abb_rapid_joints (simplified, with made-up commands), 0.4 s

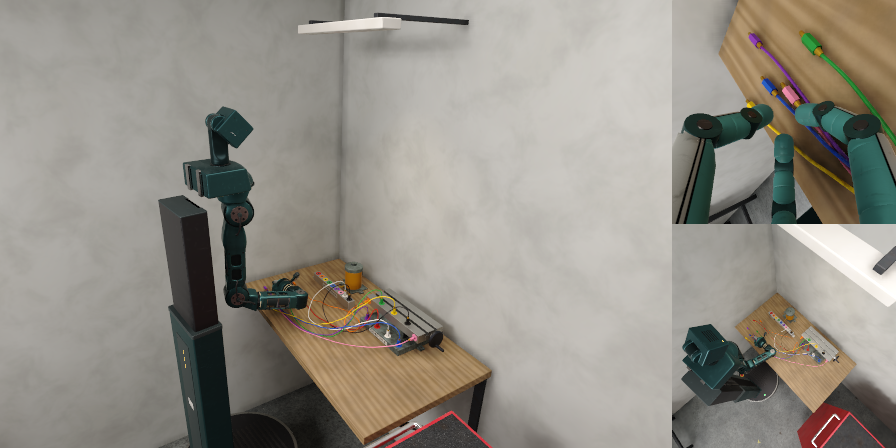R joints 19 -11 91 87 -105 80, 309 147 904, 6 76 -64, -5 -64 -76, 23, tips 0 -20 153, 18 10 153, -17 10 153. Torso joints 784. Base. Camera -559 -1320 1940, 59 71 -37, 77 -64 2
MoveAbsJ [19.3,-10.5,91.2,87.4,-104.7,80.3], v10, fine, tool0;
g_MoveTo 23.4;
Set_thumb [0.0,-19.8,152.8];
Set_index [17.6,10.2,152.8];
Set_middle [-17.2,9.9,152.7];
Set_torso [783.7];
Set_base [0.0,0.0,0.0];

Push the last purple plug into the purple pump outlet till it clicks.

MoveAbsJ [11.9,-12.4,88.6,89.2,-93.4,75.9], v100, fine, tool0;
Set_thumb [0.0,-19.6,152.7];
Set_index [17.5,10.6,152.9];
Set_middle [-17.9,10.0,153.1];
